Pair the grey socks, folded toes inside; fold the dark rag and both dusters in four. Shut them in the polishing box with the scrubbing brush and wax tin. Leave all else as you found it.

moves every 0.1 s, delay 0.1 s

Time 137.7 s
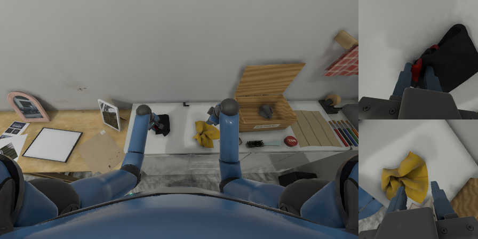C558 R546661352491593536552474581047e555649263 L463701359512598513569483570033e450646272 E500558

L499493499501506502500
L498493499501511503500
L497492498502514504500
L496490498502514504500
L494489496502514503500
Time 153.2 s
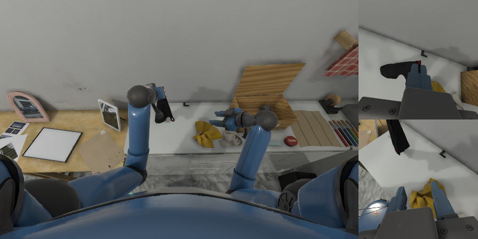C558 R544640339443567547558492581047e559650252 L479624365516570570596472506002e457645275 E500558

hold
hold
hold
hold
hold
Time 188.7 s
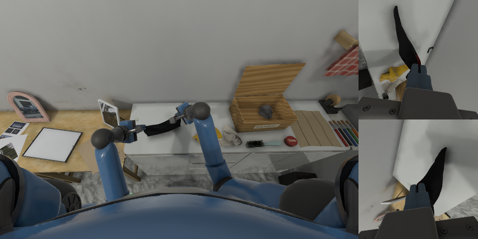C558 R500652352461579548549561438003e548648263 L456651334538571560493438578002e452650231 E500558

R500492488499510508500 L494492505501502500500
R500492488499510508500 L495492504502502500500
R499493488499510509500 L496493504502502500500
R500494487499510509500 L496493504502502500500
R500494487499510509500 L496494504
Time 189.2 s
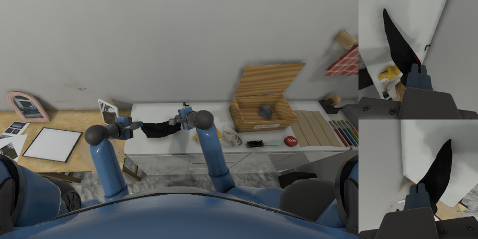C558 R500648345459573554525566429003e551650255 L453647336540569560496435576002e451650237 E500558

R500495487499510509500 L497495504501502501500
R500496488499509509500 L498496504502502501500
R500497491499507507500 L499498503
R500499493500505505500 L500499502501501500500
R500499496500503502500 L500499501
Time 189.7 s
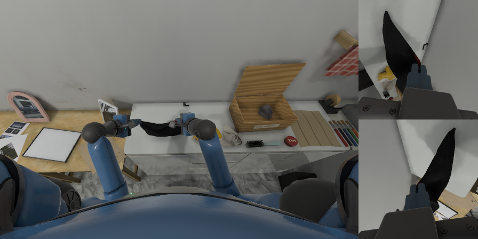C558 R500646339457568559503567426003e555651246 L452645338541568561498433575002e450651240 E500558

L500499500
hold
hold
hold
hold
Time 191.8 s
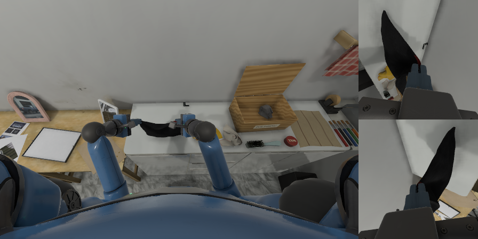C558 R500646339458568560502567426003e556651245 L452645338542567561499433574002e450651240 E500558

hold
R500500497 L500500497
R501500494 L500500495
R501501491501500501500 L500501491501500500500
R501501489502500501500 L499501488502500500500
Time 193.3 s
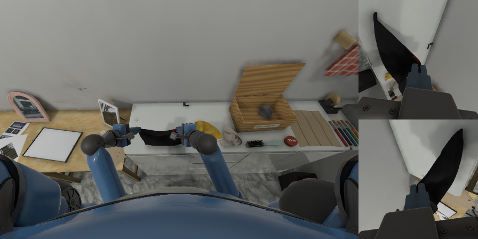C558 R501651331457567561500568426003e562650234 L451651331542567561499433574002e455649229 E500558

R500509514494500500500 L500509514494500500500
R500509515493500500500 L500509514493500500500
R500508516493500500500 L500508515493500500500
R500508516494500500500 L500508516494500500500
R500508516494500500500 L500509516494500500500
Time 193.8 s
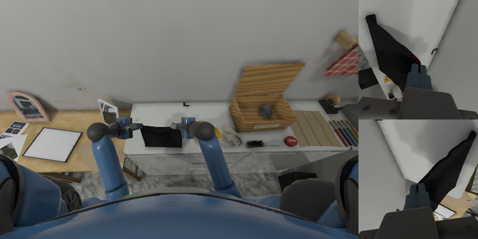C558 R501656339457574552500558418003e556651244 L452656339542574553499442582002e450651240 E500558

R500508516494500500500 L500508516494500500500
R500509516494500499500 L500508516494500500500
R500509516494500499500 L499509516494500500500
R500509516494501500500 L500509516494500500500
R500509515494500500500 L500509516494500500500
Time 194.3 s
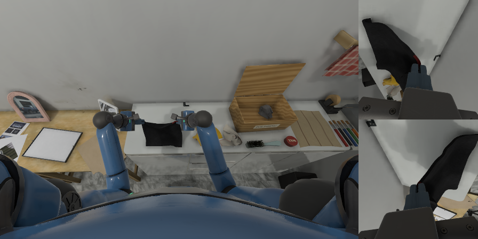C558 R501661348457579543501548412003e552650255 L451661348542579544499452588002e446650252 E500558

R500509515494500500500 L500509515495500501500
R501510516495500500500 L500510515495500501500
R500510515495500500500 L500510515494500500500
R500510514495500500500 L499510515494500500500
R500510514494500500500 L499510514495500500500
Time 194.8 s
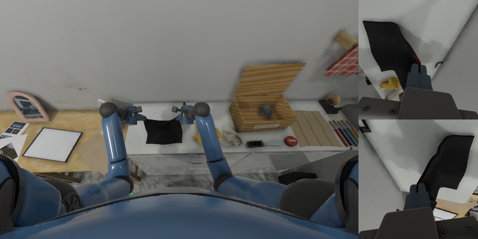C558 R501667357457583535501539408003e549648265 L451667356542584535499462592002e444649263 E500558

R500511514494500500500 L500510514495500500500
R500510513495500500500 L500511513495500500500
R500510512496500500500 L500511512496500500500
R500511512496500500500 L500510512496500500500
R500511512495500500500 L500510511495500500500
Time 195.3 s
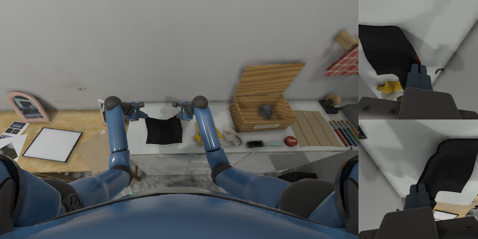C558 R501673364457587526501529404003e547645274 L451673364542586527500471596002e442646272 E500558

R500511511495500500500 L500511511495500500500
R500511510496501500500 L500512511496499500500
R500509508497501500500 L500509508497499500500
R500506505497500500500 L500506505497500500500
R501503502
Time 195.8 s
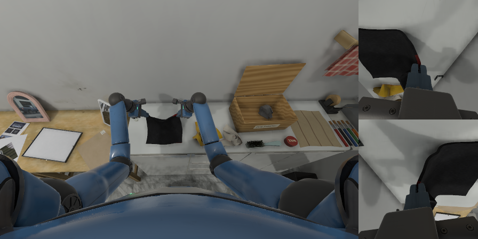C558 R501679370457588519500522402003e546642281 L451679369542588520499478598002e441643280 E500558

hold
hold
hold
hold
R500500497501500499500 L500500497501500501500
R501500494503500499500 L500500494503500501500
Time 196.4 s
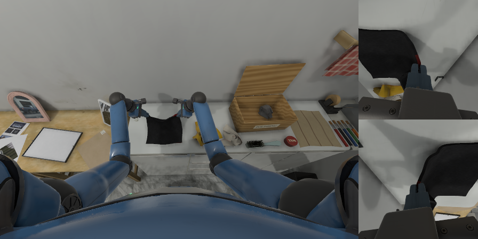C558 R501680370457588519500521402003e546641283 L451679370542588519499479598002e441642281 E500558

R502499490505500499500 L501500490505500501500
R503499487505500499500 L501499487505500501500
R503499486505500499500 L501500485505500501500
R502500486505500499500 L501501485505500501500
R502502486506500499500 L500502485506499501500
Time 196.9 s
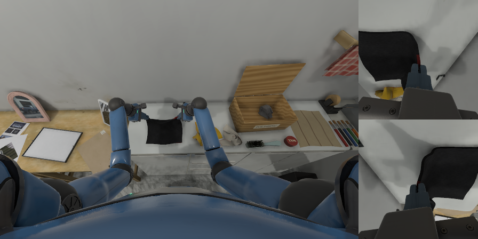C558 R502679365459588526501529404003e548645275 L452679364541588526500471596002e443646272 E500558

R501502486507500499500 L500502485507499501500
R501503485507501499500 L501503484507500501500
R502504485507501499500 L501504484507500501500
R501505485507500499500 L500505484507499501500
R501506485506500499500 L500506485506499501500
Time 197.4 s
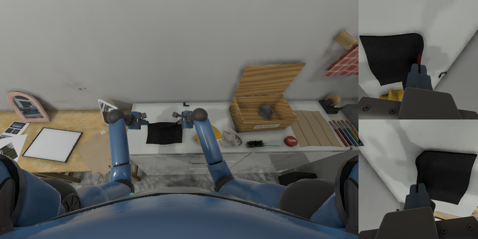C558 R503681357461584537501540408003e550649261 L452681356539584538500460591002e446650257 E500558

R501507486506501499500 L501507486506500501500
R501508487507501499500 L501508486506500501500
R500509487507500499500 L500509486506499502500
R500510487506500499500 L500510487506499502500
R501510488506501499500 L500510488506499501500
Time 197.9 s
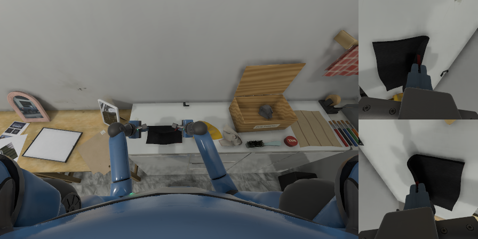C558 R503685349463580547501551414003e555651248 L452685348536580548499449586002e449651243 E500558

R501511489506501499500 L500511488506499501500
R500512490506501499500 L500512489506499501500
R500511490505501499500 L500511490506499501500
R500510491504501499500 L500510490505499501500
R501510492504501499500 L500510490503500501500
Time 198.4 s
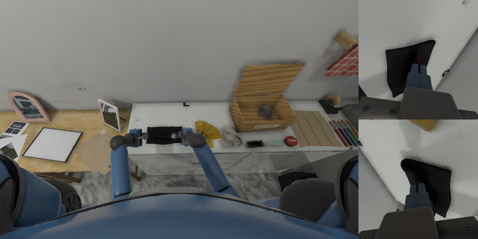C558 R503691343465575556501560420003e559651238 L452691342533575557499440580002e452650231 E500558

R500509492504500499500 L500510492503500501500
R500510493503500499500 L500510492503499501500
R501510494503501499500 L500509493504499501500
R501510494504501499500 L500510494504499501500
R500509495 L500509495
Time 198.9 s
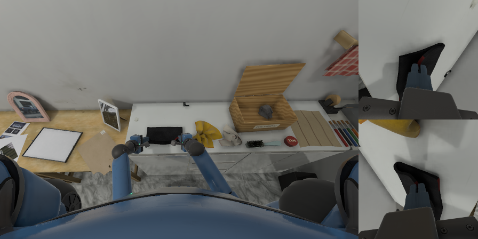C558 R504697339468572561501565424003e562650234 L452697337531572562500435576002e454648223 E500558

R500508496 L500508496
R500506498 L499506498
R500504499 L500504499
L500502499
hold
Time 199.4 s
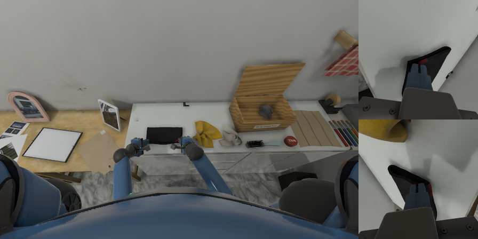C558 R504701337468571563501567426003e563650232 L452701335531571564499433575002e455648221 E500558

hold
hold
R500500499
R500501499500501500500 L500500499501500500500
R501501498
L500500498
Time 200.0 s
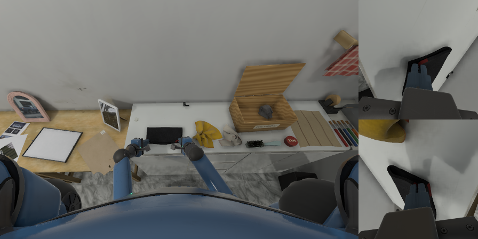C558 R504701337469571563501567426003e563650232 L452701335531571564499433574002e455648221 E500558

R501500498
L500500498
hold
hold
hold
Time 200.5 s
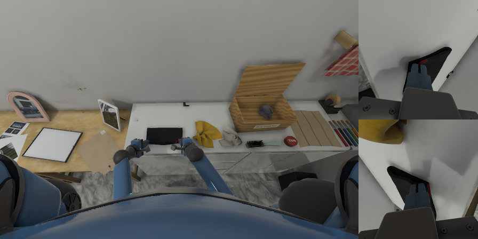C558 R504701336469571563501567426003e564650231 L452701334531570564499433574002e455647220 E500558

R500500500500500500511 L500499500500499501511
hold
L500500500500500500500
hold
hold
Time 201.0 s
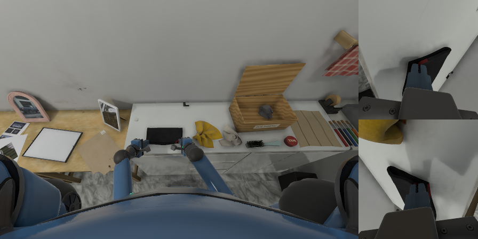C558 R504701336469571563501567426007e564650231 L452701334530571564499433574007e455647220 E500558

hold
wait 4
R501500498 L500500498
R501500497 L499500497
R502499496 L497499496
R504499495 L496499495
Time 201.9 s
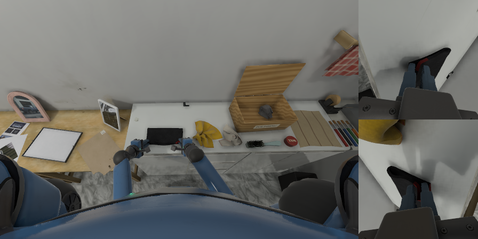C558 R505701336469571563501567426014e564650231 L452701333530571564499433574013e455647220 E500558

R505498495 L496498495
R505498495 L496498495
R505498495 L495498495
R505496495 L494497494499501500500
R507493495498500500500 L492494494497501499500
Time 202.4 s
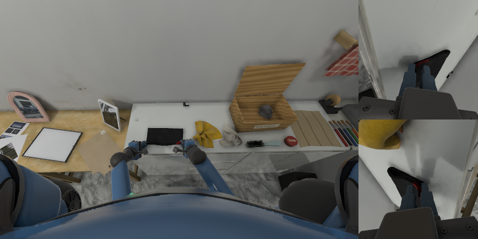C558 R507700333469571563501567426014e566649228 L449700330530571564499433574013e457647218 E500558

R509490494496500500500 L491491494496500499500
R509488495496500500500 L493491496
R508488496497500500500 L497495499499500501500
R504492498
hold
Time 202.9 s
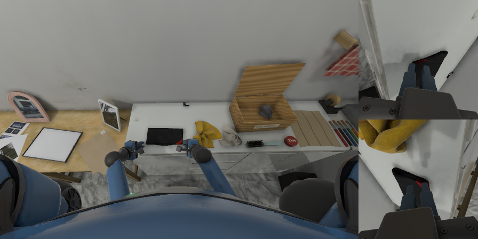C558 R512695330469574559501563422014e566648224 L446697328530573561500436577013e459647219 E500558

R500500500 L500500500
hold
R500500500500500500526 L500499500500500500522
R501496500500498498500 L499496500499502502500
R502491500501496496500 L497492501497505505500
R504486501502493493500 L495487503496508508500
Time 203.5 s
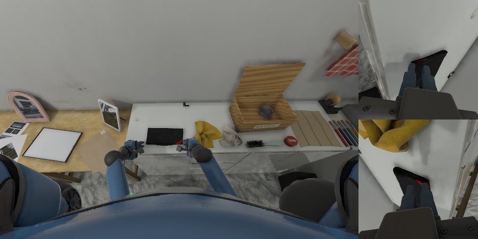C558 R512693330469575559504563422018e566648224 L445696328530575559503437578020e459647219 E500558

R506483501503491491500 L494483505495510511500
R507482502503490490500 L495483506494511513500
R509482503503490490500 L496485506494511513500
R511482503503490490500 L497488507495512512500
R513484503503490489500 L497490507495512512500
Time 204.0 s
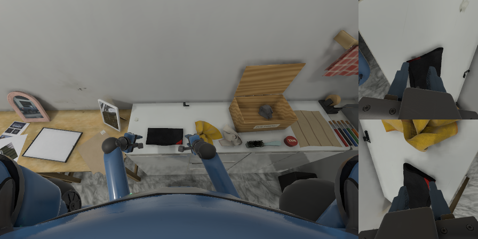C558 R516684331472577558528564428040e565648225 L443687331523586546531449580035e454649228 E500558

R514485504503490489500 L498493507494511513500
R514486505502489490500 L499496508494512512500
R513489505501488490500 L500499508495514509500
R513492506501487489500 L501501507496515506500
R513493508500486489500 L503503507496516504500
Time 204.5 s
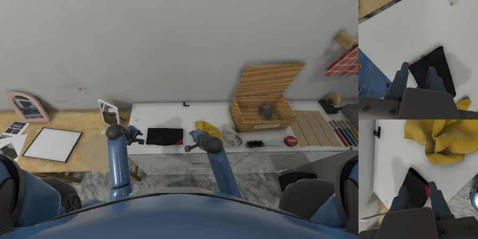C558 R523677333475580555555559440040e562649227 L442685335514593533559465573035e449651239 E500558

R515493510499486489500 L506503508496517503500
R517493512500486490500 L507503508496517503500
R519493513500486490500 L508504509496517503500
R520493514499486489500 L509504509497517503500
R520494516499486489500 L509505509497517503500
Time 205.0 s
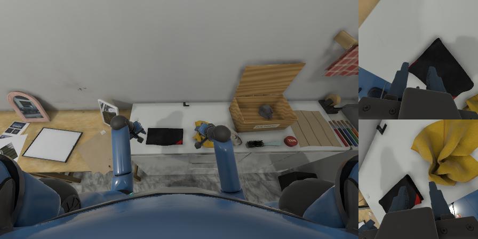C558 R533673340478585548579545458040e558650235 L446687340517596521582475552035e448651250 E500558

R520494516500486489500 L508505509496517503500
R520494516500485489500 L508505508496517503500
R519495516500485489500 L507505507496516503500
R518496515500486489500 L507505506496516503500
R517496513500486489500 L505505504497517503500
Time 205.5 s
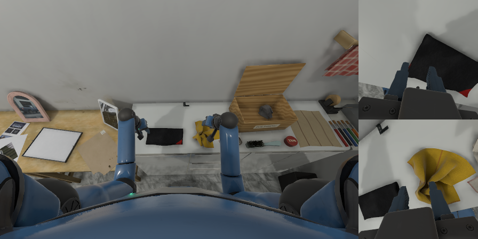C558 R543670348483589542595526483040e556651249 L450690344516598508595483525035e447649260 E500558

R515496512500486489500 L504505503497516503500
R513497510500486490500 L502505501497513502500
R512498510500486491500 L500506500498509501500
R512498510500486492500 L500506500499505501500
R513498511499485493500 L500506500
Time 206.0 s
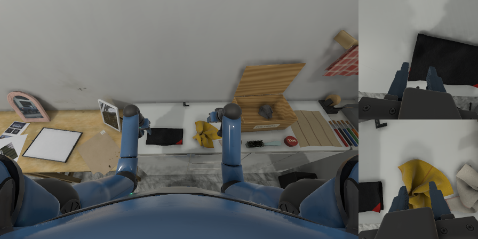C558 R551669355489592538599508510040e556649259 L451694345513599500599487502035e447648266 E500558

R513497511499484493500 L500508500
R511498510500484493500 L500508499
R509499508500484493500 L500508500
R507498506500485493500 L500508500
R504499503500488495500 L500506500
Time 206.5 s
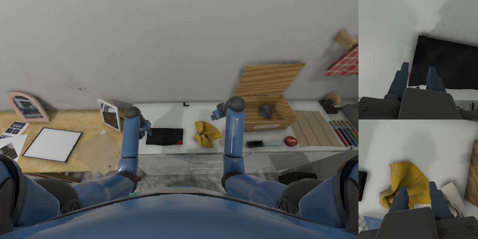C558 R557668360490593534592495539040e558648267 L451698345512599500599488501035e447648266 E500558

R502500501500491496500 L500503500
L500501500
R500499500
L500500499
hold
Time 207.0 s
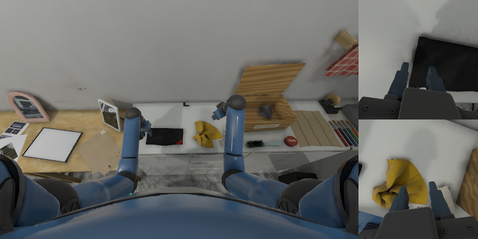C558 R558668361491594533587491549040e558647269 L451699345512599500599488501035e448648266 E500558

hold
L500501500
L500502500
L500503500
L500504499
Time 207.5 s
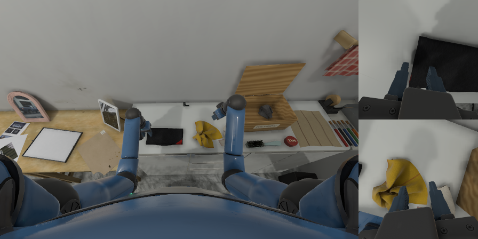C558 R558668361491594533587491549040e558647269 L451700345512599500599488501035e448648266 E500558

L500505499
L500505499
L500505499
L500505499
L500505500
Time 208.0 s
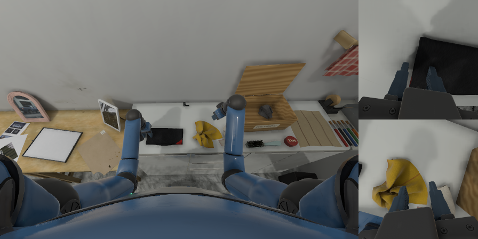C558 R558668361491594533587491549040e558647269 L451703345512599500599488501035e448648265 E500558

L500505500
L500504500501500500500
L500503499
hold
hold
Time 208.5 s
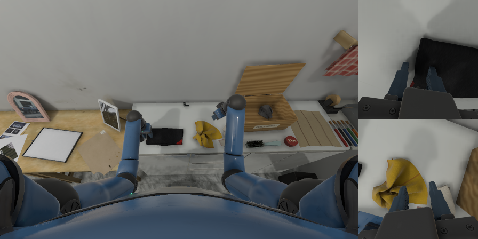C558 R558668361491594533587491549040e558647269 L451705345513599501599487501035e448648265 E500558

L500502499500500500496
hold
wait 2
L500502499499500501496
hold
L499502500500500500496
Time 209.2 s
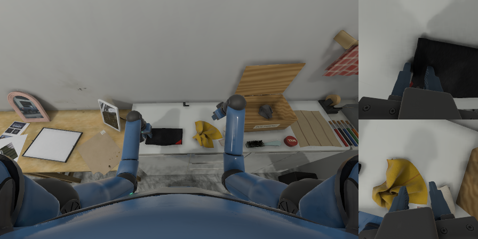C558 R558668361491594533587491549040e558647269 L451705345513599501599487501028e447648265 E500558

L499502500500500500500
L499502499500500501496
hold
L499502499499500500496
hold
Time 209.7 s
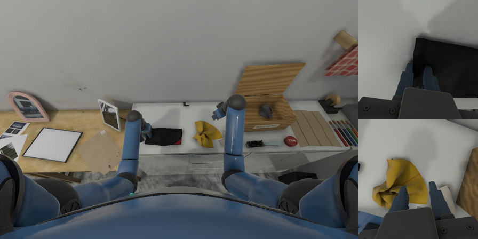C558 R558668361491594533587491549040e558647269 L451705345512599501599488501020e447648265 E500558

L499502499500500500496
hold
L500503499500500501496
hold
L499502499499500500497
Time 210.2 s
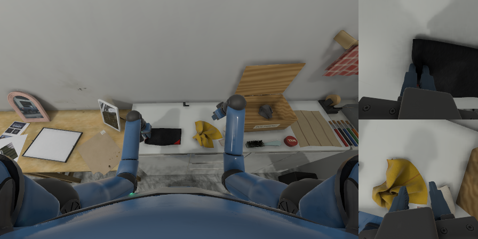C558 R558668361491594533587491549040e558647269 L451705345513599501599487501010e447648265 E500558

hold
L500503499500500500497
hold
L500503499
hold
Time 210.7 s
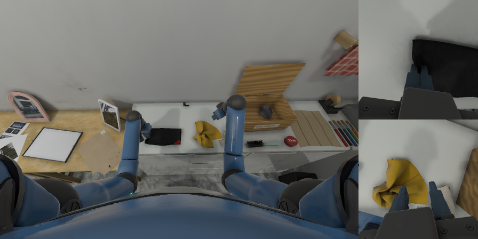C558 R558668361491594533587491549040e558647269 L451704345513599501599487501005e447648265 E500558

hold
L500501499499500501506
L500498499
L501493499500500501500
L502489500501500502500
L503487500501500503500
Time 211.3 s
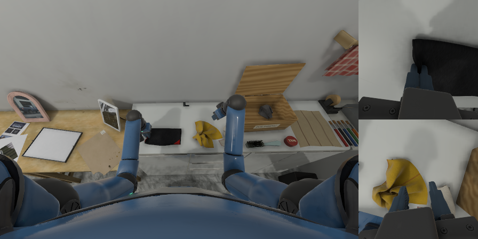C558 R558668361491594533587491549040e558647269 L451703345512599501599488501005e448648264 E500558

L503486500501500504500
L505485500502500505500
L507485500502500506500
L508485500502500506500
L509485500502500506500
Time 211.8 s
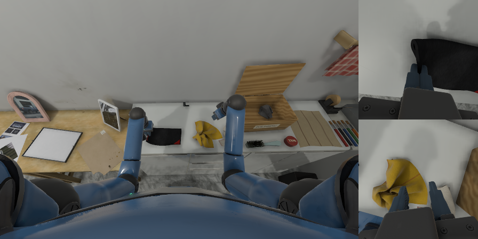C558 R558668361491594533587491549040e558647269 L454695345503600504600497501005e449649264 E500558

L510486500502500506500
L511487500503499507500
L512487500503499507500
L514488500502499507500
L515489500502499507500
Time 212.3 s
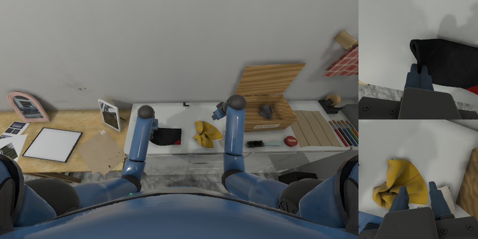C558 R558668361491594533587491549040e558647269 L460688345491599509600509502005e452649263 E500558

L515491500503500507500
L516494500503500508500
L517497500502499508500
L518499500502499507500
L518500500502499507500
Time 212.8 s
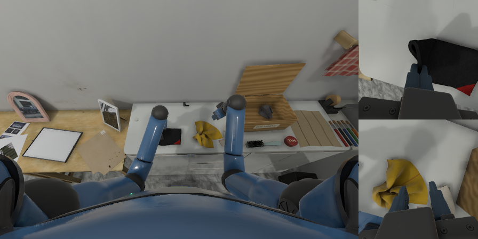C558 R558668361491594533587491549040e558647269 L469684345477596513597523504005e456648265 E500558

L518500500501499507500
L518500500501499507500
L518500500501499506500
L518501500501499506500
L517503500501499506500
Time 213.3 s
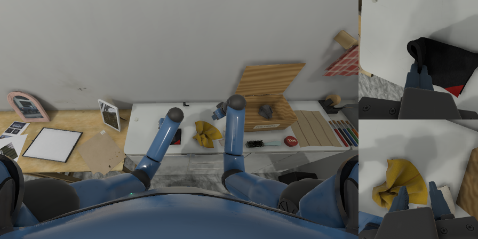C558 R558668361491594533587491549040e558647269 L479684345464592515593535507005e462646268 E500558

L516506500500499506500
L516509500500499505500
L515510500500499505500
L514511500500500505500
L514511500500500505500
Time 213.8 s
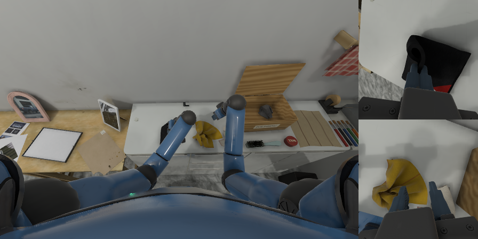C558 R558668361491594533587491549040e558647269 L487687345454588514589545509005e469644272 E500558

L513511500500499504500
L511510500500499503500
L510510500500500503500
L509511499500500503500
L509511500500499503500
